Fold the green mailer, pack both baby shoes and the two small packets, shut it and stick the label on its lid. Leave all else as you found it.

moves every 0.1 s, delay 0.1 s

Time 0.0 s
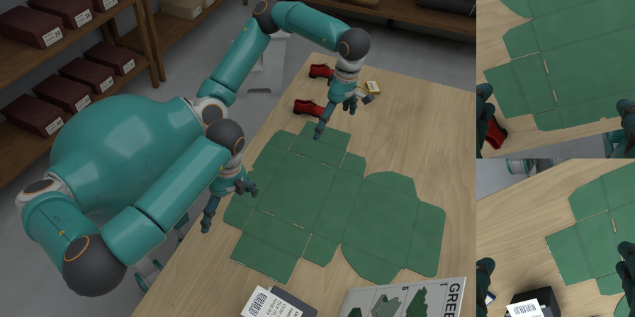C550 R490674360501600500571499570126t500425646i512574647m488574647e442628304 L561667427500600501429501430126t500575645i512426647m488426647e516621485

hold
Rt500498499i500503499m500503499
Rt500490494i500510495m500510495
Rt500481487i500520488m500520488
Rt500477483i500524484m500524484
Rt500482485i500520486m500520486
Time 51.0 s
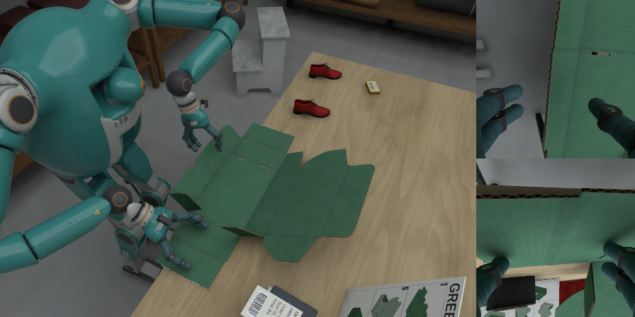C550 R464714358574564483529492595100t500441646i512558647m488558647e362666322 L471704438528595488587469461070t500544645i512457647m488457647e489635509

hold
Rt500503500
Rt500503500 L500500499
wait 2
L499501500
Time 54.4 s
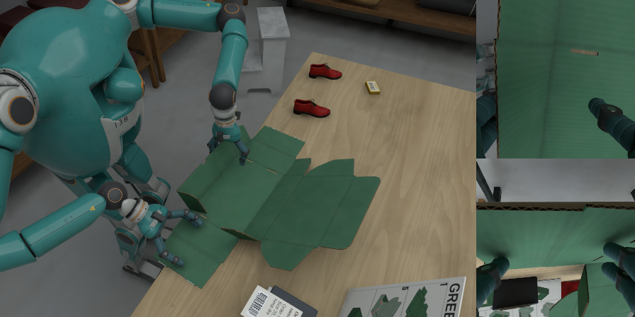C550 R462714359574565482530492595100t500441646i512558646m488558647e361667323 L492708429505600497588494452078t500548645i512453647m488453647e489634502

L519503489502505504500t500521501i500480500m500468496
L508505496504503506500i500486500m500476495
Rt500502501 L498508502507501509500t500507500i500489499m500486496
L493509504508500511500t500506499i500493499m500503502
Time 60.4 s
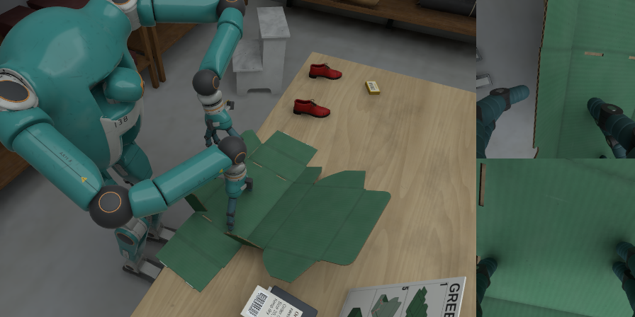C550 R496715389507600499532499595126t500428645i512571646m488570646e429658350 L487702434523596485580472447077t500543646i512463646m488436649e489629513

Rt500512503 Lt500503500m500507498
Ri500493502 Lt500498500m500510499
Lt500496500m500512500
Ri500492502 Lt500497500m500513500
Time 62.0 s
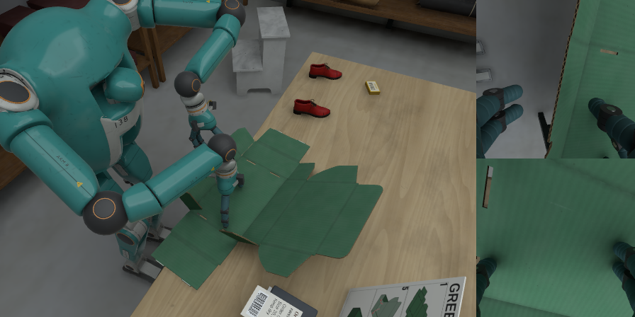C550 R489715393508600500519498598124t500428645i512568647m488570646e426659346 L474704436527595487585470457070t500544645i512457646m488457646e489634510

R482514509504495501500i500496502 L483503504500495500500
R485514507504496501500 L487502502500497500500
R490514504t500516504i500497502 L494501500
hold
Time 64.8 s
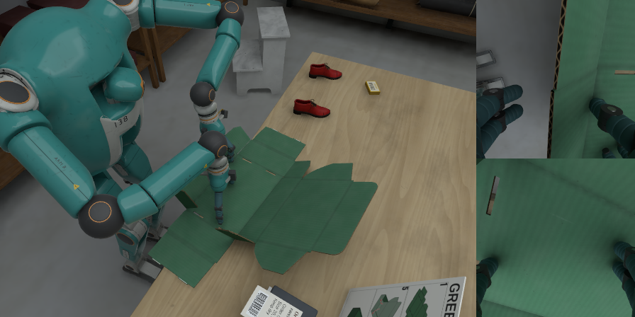C550 R485715395508600501513498599124t500429645i512569647m488570646e424660345 L480717442517598489581479445071t500545645i512457646m488457646e488637517

R492514503504499501500i500500499 L494500500500497500500t500499500
R490514504504496501500t500514504 L487500500500495500500
R489513504504495502500t500514504 L484501501500495500500
R489513503504495501500 L484501501501494500500t500498500
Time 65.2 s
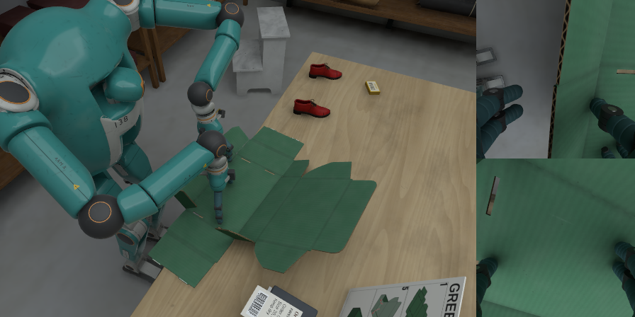C550 R483715395508600500509499600125t500428645i512570646m488570646e424660345 L476717442518598489584479449071t500545645i512457646m488457646e488639515

R489513503505495501500i500499501 L485501501501494501500
R489513503505495501500 L486501501500495501500t500497500
R491513502 L491501501500497500500
R494513501505499501500t500513504i500498501 Lt500496500
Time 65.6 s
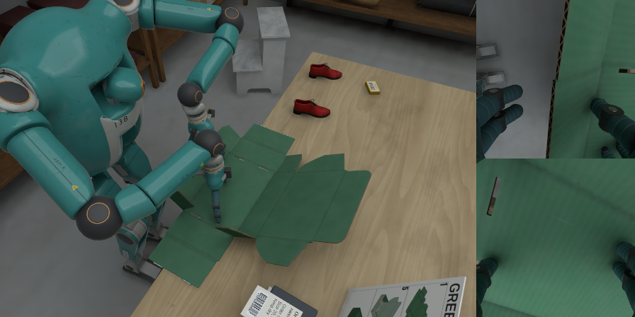C550 R481715396508600501501499600125t500429646i512571646m488570646e423660344 L470717442519598491587479456072t500546645i512457646m488457646e487641513

Ri500497501
Lt500495500
L500500498500500500500
Ri500497502 L502491494498499496500
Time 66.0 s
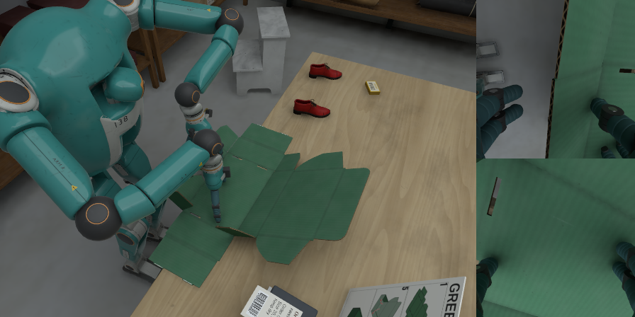C550 R481715396508600501500499600125t500428646i512571646m488570646e423660344 L470717442519598491588479457072t500546645i512457646m488457646e488641513

Ri500496502 L503482489495498491500t500495500
R495514500 L505477486494498489500t500499500e502491488
L507478487494499489500t500502500e502489489
R495515500 L512480489
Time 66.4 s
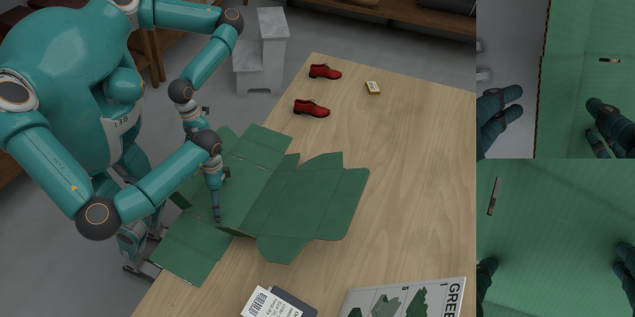C550 R481715396508600501500499600125t500428646i512571647m488570646e423660344 L471709438532593485585465461067t500541645i512457646m488457646e488638509

L518482491500501500500t500502500
R495516500i500495501 L521485491504502507500
L522488490507502511500
R495517500t500513503 L523493487507502513500
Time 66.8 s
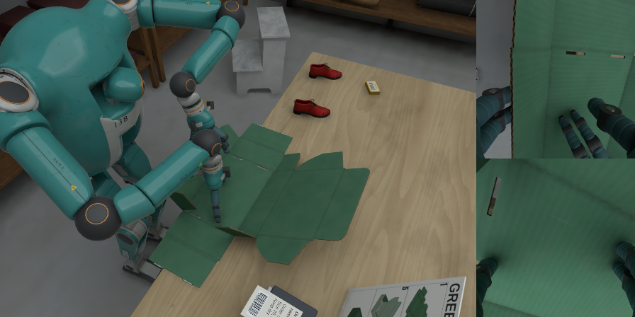C550 R481715396508600501500499600125t500428646i512571646m488570646e423660344 L479702434529595487585468458071t500543645i512456646m488456646e489631509

L522497486507503513500m500502500
L514503491505502509500i500502500m500503500
Ri500495502 L507509495503501505500m500504500
Ri500494502 L503513498502500503500i500504500m500505500
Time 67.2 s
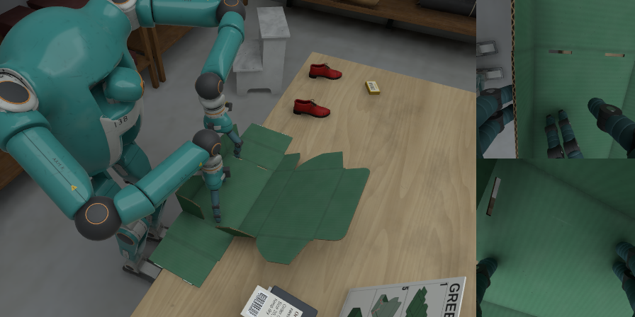C550 R481715396508600501500499600126t500428645i512571646m488570646e423660344 L485701431512599494588486454072t500544645i512455646m488454646e489631506

L502514499502500503500
L503513499502500503500i500505500m500505500
Rt500514504 L503512498501500503500m500506500
L502509498501500502500i500505501
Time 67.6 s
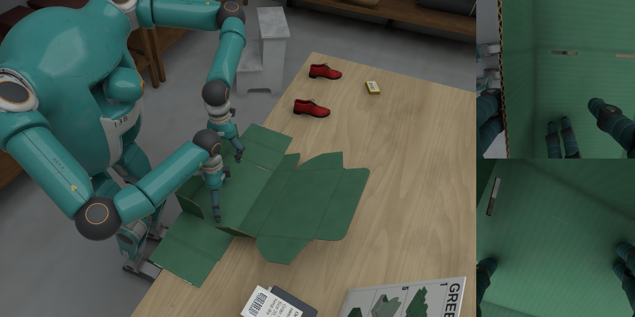C550 R481715397508600501500499600126t500428645i512571646m488570646e423660344 L485706431507600497588492454071t500544645i512455646m488455646e489634505

hold
Ri500493502
Li500505500m500506500
Ri500493503 L504501499t500505500i500500501m500501501
Rt500515505 L510501495500500500500t500513500i500490500m500491501
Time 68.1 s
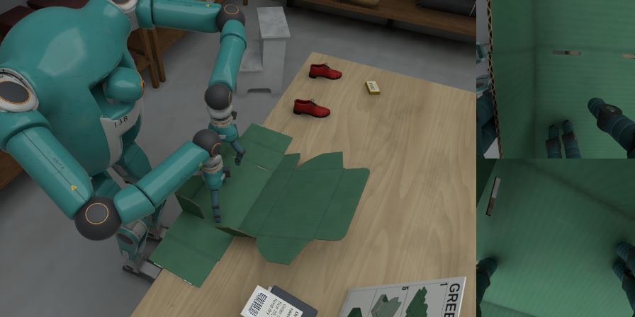C550 R481715397508600501500499600126t500428645i512571646m488570646e423660344 L485708430505600497588494453072t500544645i512456647m488456647e489634504

L516502491501500501500t500519500i500479499m500480500
L515503491502500502500t500526500i500471498m500472499
L509504495502500503500t500521500i500477498
Rt500515504i500493502 L501506499504500507500t500511500i500481496m500482497
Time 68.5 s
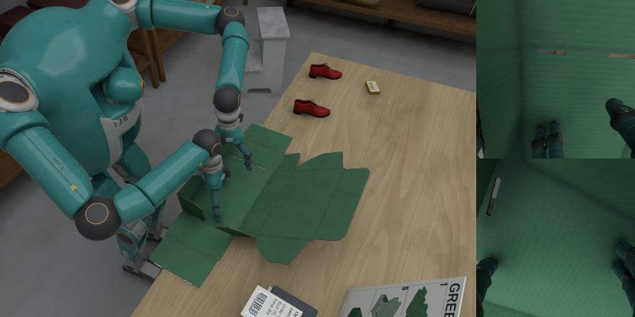C550 R481715397508600501500499600125t500428646i512571647m488570646e423660344 L490708428501600499588498453126t500572646i512424645m488424646e489635501

L495510503506500510500t500504499
Ri500492502 L493511504507500511500i500498499m500497499
L494510504507500510500i500501500m500502501
L496510503505500507500i500504502m500505503
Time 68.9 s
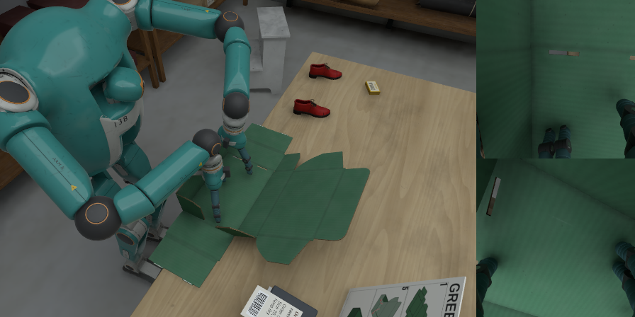C550 R481715397508600501500499600125t500428646i512571646m488570646e423660344 L487711430485599508587517454126t500575645i512415642m488415643e488638497

L499510501i500508503m500507503
L501511500t500499500i500510504m500509504
L502512500i500511504m500512505
Li500509504m500511505
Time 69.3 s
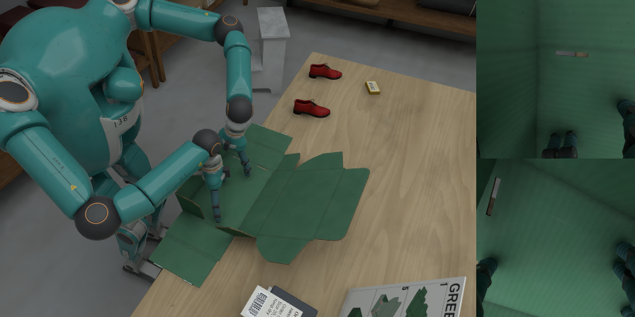C550 R481715397508600501500499600125t500428646i512571646m488570646e423660344 L486712430483598508587519454126t500575645i512422645m488420644e488639497

Li500507503m500510504
Lt500500501i500506503m500510504
Rt500515503i500491503 Li500506503m500510504
R495514499
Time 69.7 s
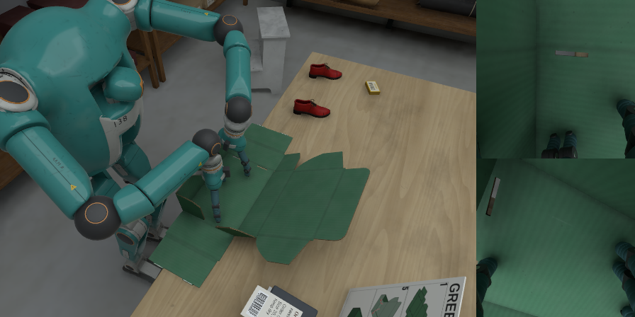C550 R481715397508600501500499600126t500428645i512570646m488570646e423660344 L486712430484598508587518454126t500575646i512425646m488426646e488639497

R497499499
R498481498
R504465496i500497501 Li500505502
R506457492502500499500t500495499i500505498 L501511501t500501499
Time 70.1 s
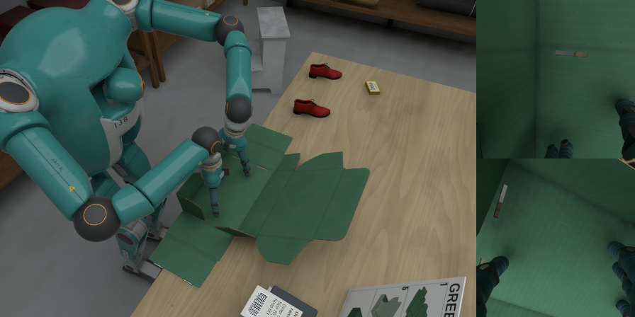C550 R480707396507600504500496600108t500442648i512563649m488570646e423657342 L486712430484598508587518454126t500574646i512426647m488427647e488639497

R507460483501499497500t500489498i500507498 Li500505502
R508464473501499495500t500489497i500506498 Lm500505502
R506470465501498493500t500493498
R502475461500497491500
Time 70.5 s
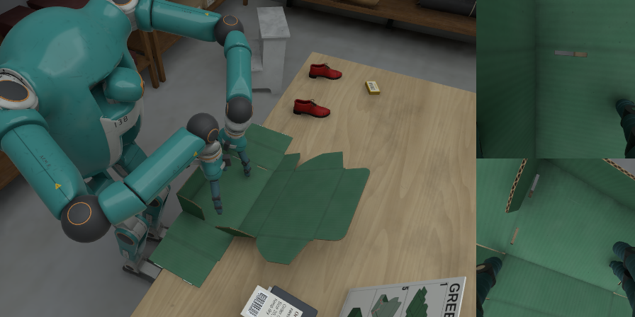C550 R484690386515599505498495600122t500431646i512569647m488570646e420648335 L486712430483598508587519454126t500574646i512427647m488427647e488639497

R495481457500497489500 Lt500502500m500504502
R488487456500496488500e454488470 Lm500504501
R480496458499496488500 Lt500502499m500504501
R473505461499497488500 Lm500503501
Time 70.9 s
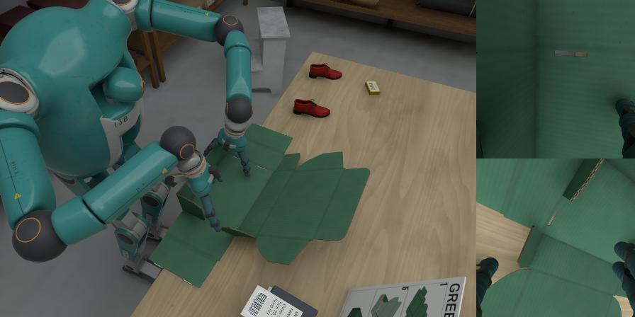C550 R479683367532595506492496600124t500429645i512570647m488570646e401643321 L486712430483598508587519454126t500574646i512427647m488429647e488639497

R467513466499497489500 Li500503501
R464519471499497490500 Lm500501501
R463523476499497490500 Lt500502499m500501501
R462526479499498491500
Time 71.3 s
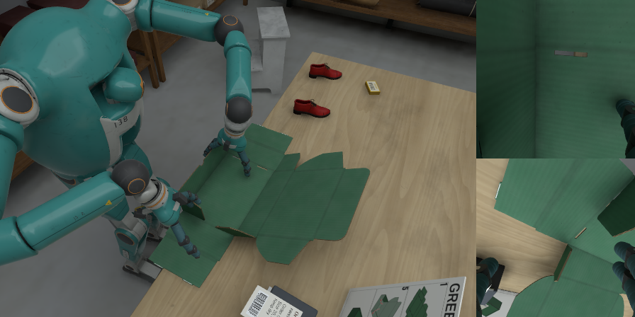C550 R465690354547588507487500599124t500429645i512570647m488570646e372638313 L486712430484598508587518454126t500575645i512427647m488426647e488639497

R462528483499498492500 Lm500502501
R462529486500498493500
R462530488500499494500 Lt500502499i500502501
R463532490499499494500
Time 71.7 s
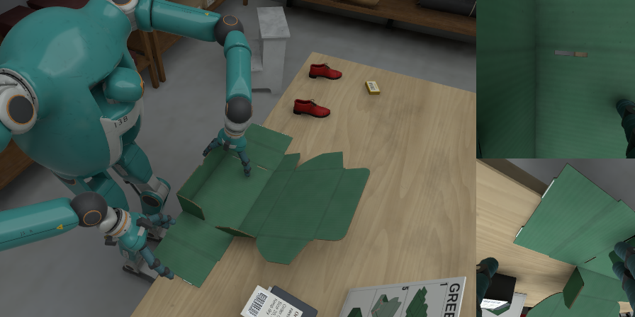C550 R448701346556582507484502599124t500429645i512570647m488570646e352627314 L486712430484598508587518454126t500575645i512427647m488425646e488639497

R463533492499499494500
R464531493500499495500 Lt500503500m500504502
R478519495500499497500
R493508498
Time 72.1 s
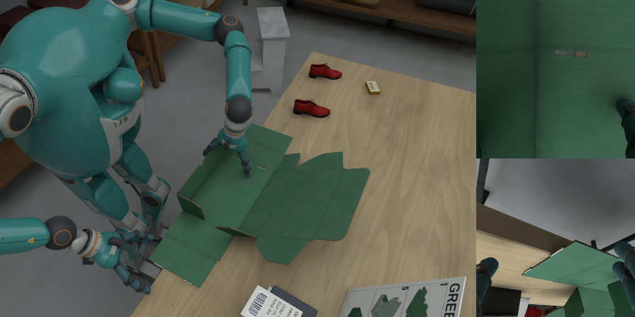C550 R435713343563578508482504598124t500429645i512570647m488570646e343623316 L486712430484598508587518454126t500576646i512426647m488425646e488639497

hold
Lt500501499m500505502
hold
hold
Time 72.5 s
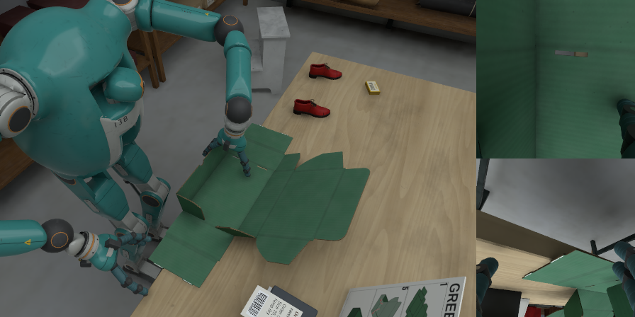C550 R435713343563578508482504598124t500429645i512570647m488570646e343623316 L486712430484598508587518454126t500576645i512426646m488426646e488639497

R497508501499507500500 Lm500505502
R494515502497514499500
R494518501496517498500 Li500502502
R495517500496518497500
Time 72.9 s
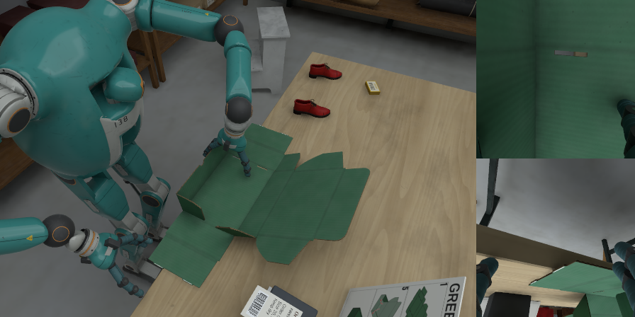C550 R433718343564576495499508600124t500429645i512570647m488570646e336638319 L486712430484598508587518454126t500576645i512425646m488426647e488639497

R495517501497518497500 L501510501
R494517501497518497500 Lt500500499
R497517500496517498500 Li500507503
R502516498497515498500 Li500508503m500503501
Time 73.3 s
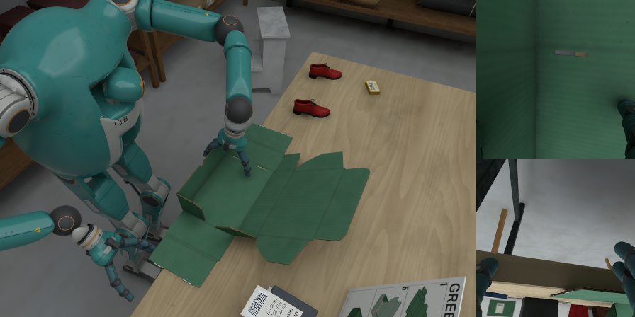C550 R430725342564573474526512596124t500429645i512570647m488570646e328660329 L486712430483598508587519454126t500576644i512423646m488427647e488639497

R510512494498510499500 Lt500499501m500502501
R514507491499504500500 Li500507502
R511503493 Lm500501501
R505499497
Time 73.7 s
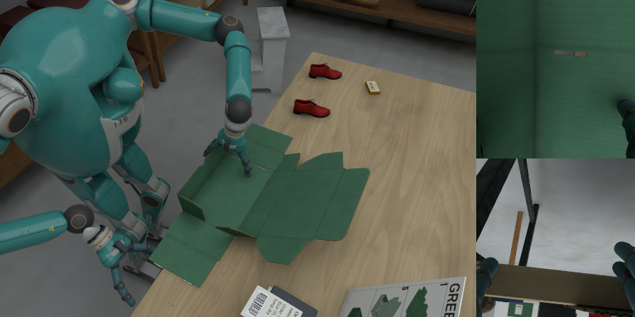C550 R434728340562571467535513593124t500429645i512570647m488570646e331668332 L486712430484598508587518454126t500575645i512428647m488427647e488639497

R502485499500498502500 Lm500502501
R503471498501496503500 Li500502501
R504465497501495504500
R505464498502495505500 Li500501501
